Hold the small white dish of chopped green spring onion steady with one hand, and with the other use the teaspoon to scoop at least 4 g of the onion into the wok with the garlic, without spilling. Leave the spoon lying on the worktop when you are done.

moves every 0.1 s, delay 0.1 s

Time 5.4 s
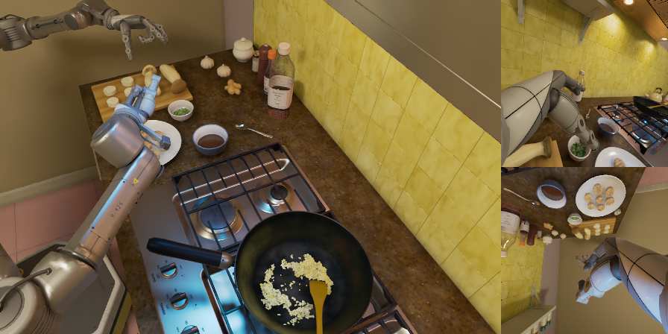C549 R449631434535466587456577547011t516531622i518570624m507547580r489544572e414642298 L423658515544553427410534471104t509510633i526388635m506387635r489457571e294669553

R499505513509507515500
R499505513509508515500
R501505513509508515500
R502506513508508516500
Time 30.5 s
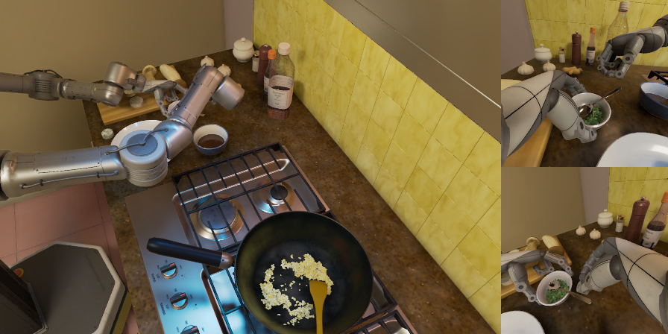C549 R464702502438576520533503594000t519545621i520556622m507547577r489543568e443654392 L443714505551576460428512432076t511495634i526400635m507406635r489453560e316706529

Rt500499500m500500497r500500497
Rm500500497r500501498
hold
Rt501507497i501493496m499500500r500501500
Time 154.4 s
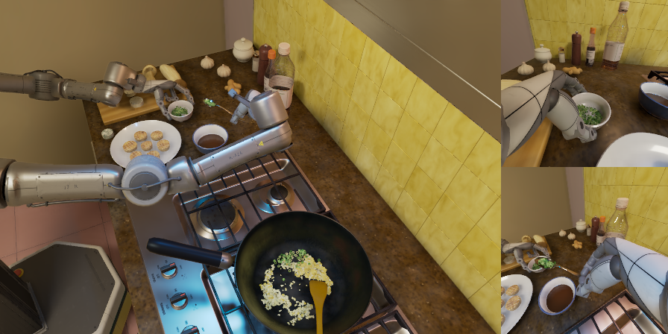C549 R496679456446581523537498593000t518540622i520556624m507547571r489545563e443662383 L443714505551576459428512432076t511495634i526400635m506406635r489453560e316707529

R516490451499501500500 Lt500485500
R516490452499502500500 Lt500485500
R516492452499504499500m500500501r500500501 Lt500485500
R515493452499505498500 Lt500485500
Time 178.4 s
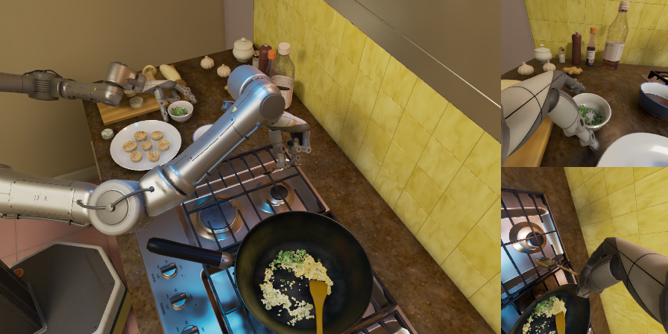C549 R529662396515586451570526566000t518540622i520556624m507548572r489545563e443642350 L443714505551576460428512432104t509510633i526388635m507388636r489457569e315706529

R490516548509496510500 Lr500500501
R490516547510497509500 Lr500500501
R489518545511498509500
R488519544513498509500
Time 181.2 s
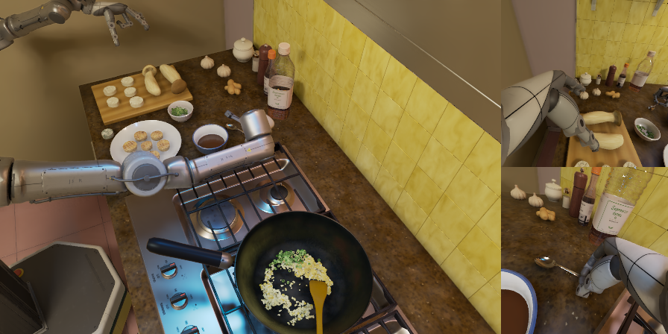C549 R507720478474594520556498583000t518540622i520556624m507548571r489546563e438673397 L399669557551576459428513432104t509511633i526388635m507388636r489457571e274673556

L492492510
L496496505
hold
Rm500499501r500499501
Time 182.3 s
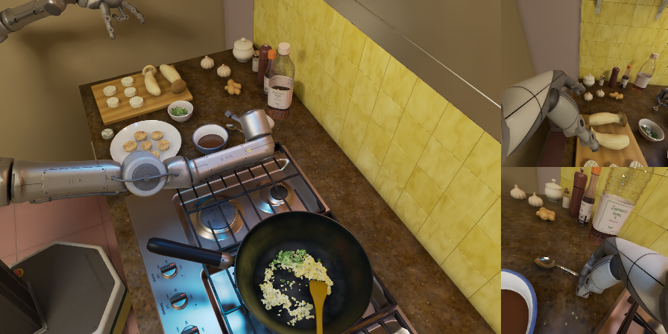C549 R507721478474594520556498583000t518540622i520556624m507547573r489545566e438673397 L396666561551576459428512432104t509511633i526388635m507388636r489457571e270669557

L500500499
hold
Rt500503499i500497499
Rt500500501i500499500
Rt500499500i500501500
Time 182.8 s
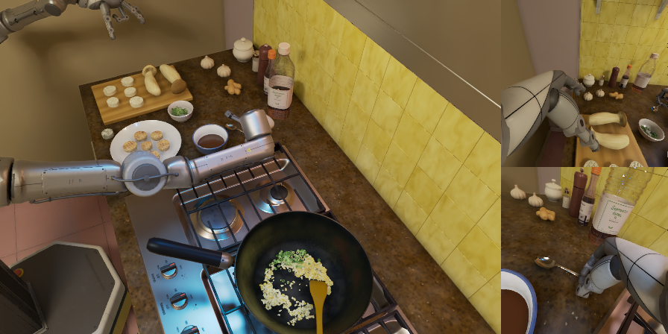C549 R507721478474594520556498583000t518540622i520556624m507547573r489545566e438673397 L396666561551576459428512432104t509511633i526388635m507388636r489457571e270669557

hold
Rt500498499i500502500
Rt500498500
Rt499495500i499507500
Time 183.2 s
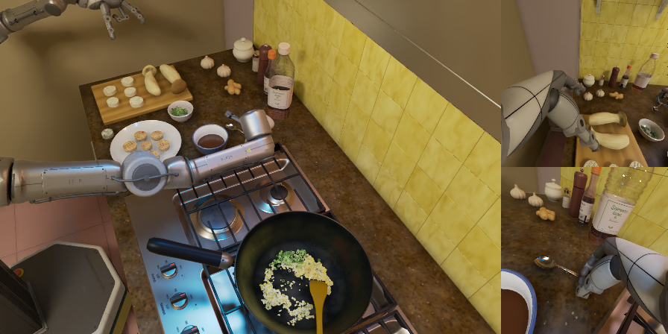C549 R507721478474594520556498583000t518538622i520556624m507547574r489545566e438673397 L396666561551576459428512432104t509511633i526388635m507388636r489457571e270669557

R498499499t499492500i498513499m500500502r500499503
Rt498491500i498512500m500499504r500499504
Rr500499504
Rt499495500m500500502
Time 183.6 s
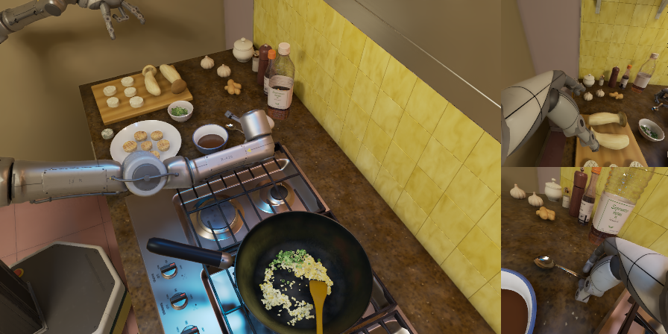C549 R507721478474594520556498583010t517531622i518568623m507547576r489544568e438673397 L396666561551576459428512432104t509511633i526388635m507388636r489457571e270669557

Rm500500502
Rt500500501m500501503r500500501
Rt500501500i500498499
Rt500504499i501495498m500501499r500500499
R498498498t500507498i501493497m500500496r500500497
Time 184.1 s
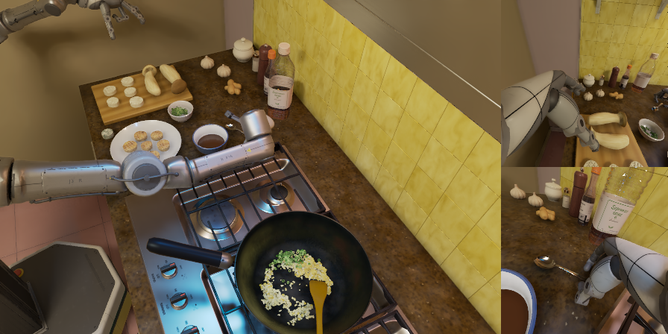C549 R507721478474594520556498583014t516528622i518570623m507547580r489544571e438673397 L396666561551576459428512432104t509511633i526388635m507388636r489457571e270669557

R498496498t500507499i501494498r500500497
R498493498t500500501i499504501m500500502r500500502
R497488498m500500502
R497483498i499505502m500500502
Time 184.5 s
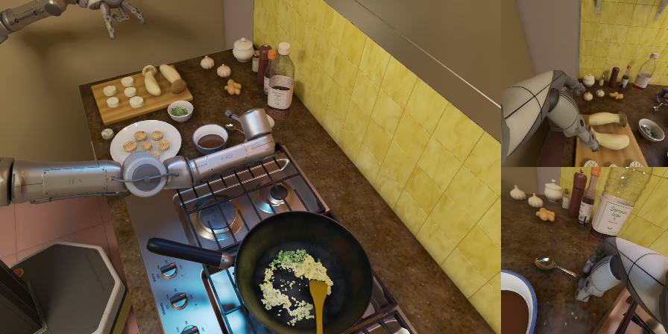C549 R507718477474594520556498583009t517532622i518569623m507547578r489543571e438673396 L396666561551576459428512432104t509511633i526388635m507388636r489457571e270669557

R497479497m500501502
R497474496
R498469492
R499465488e504490496
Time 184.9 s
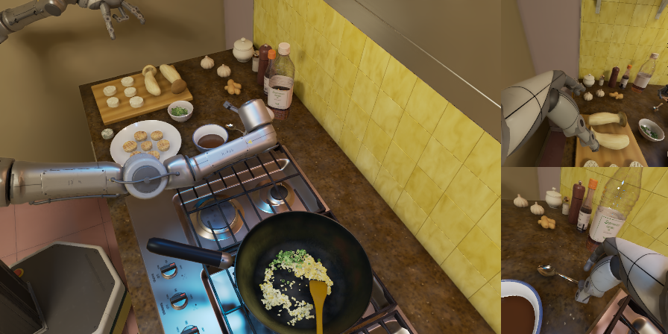C549 R507710477474595520556498583011t517531622i518571624m507547580r489544572e439672394 L396666561551576459428512432104t509511633i526388635m507388636r489457571e270669557

R500465486
R501466485
R502470485
R502475485
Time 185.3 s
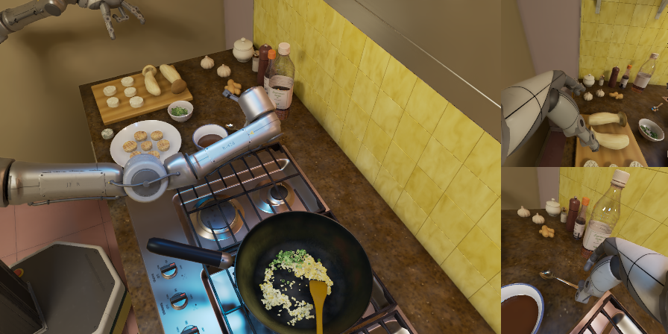C549 R508694470474595520556498583011t517531622i518571624m507547580r489544572e441667389 L396666561551576459428512432104t509511633i526388635m507388636r489457571e270669557

R501481488
R501487490
R500492494
hold
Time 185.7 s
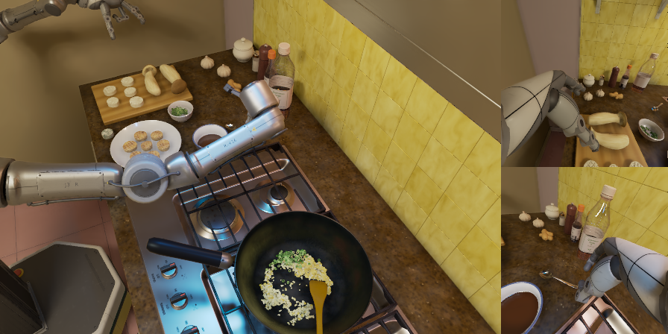C549 R509689467474594520556497583011t517531622i518571624m507547580r489544572e442665387 L396666561551576459428512432104t509511633i526388635m507388636r489457571e270669557

hold
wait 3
R499500498
hold
hold
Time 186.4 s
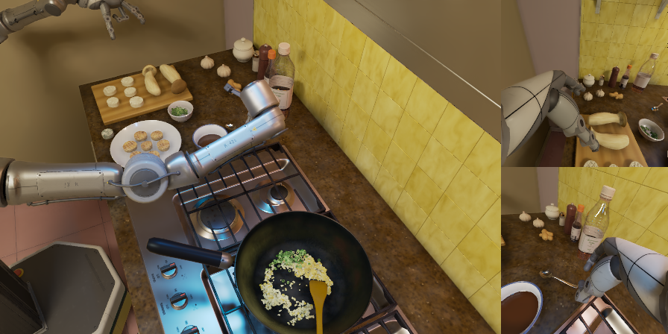C549 R509689466474594520556498583011t517531622i518571624m507547580r489544572e442664386 L396666561551576459428512432104t509511633i526388635m507388636r489457571e270669557

hold
hold
hold
hold
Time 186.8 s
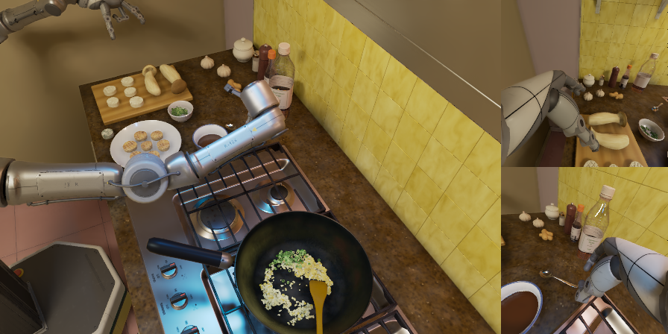C549 R509689466474594520556498583011t517531622i518571624m507547580r489544572e442664386 L396666561551576459428512432104t509511633i526388635m507388636r489457571e270669557

hold
hold
hold
hold
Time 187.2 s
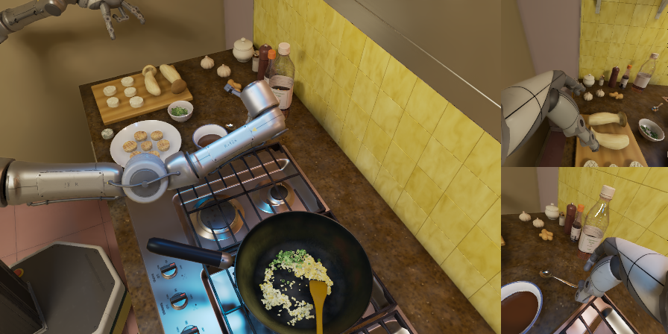C549 R509689466474594520556498583011t517531622i518571624m507547580r489544572e442664386 L396666561551576459428512432104t509511633i526388635m507388636r489457571e270669557

done
